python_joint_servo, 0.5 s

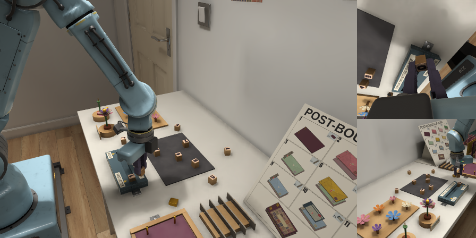R joints -4 23 -18 129 -2 36 24, 424 -81 77, -5 -5 -100, -79 -61 7, 17. Torso joints 462. Camera 269 -642 549, 37 78 -49, 90 -43 -1
arm.servo_j([-0.065, 0.410, -0.310, 2.244, -0.039, 0.636, 0.420])
arm.gripper.move(0.017)
torso.move(0.462)

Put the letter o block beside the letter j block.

arm.servo_j([-0.259, 0.441, -0.459, 2.276, 0.096, 0.718, 0.947])
arm.gripper.move(0.011)
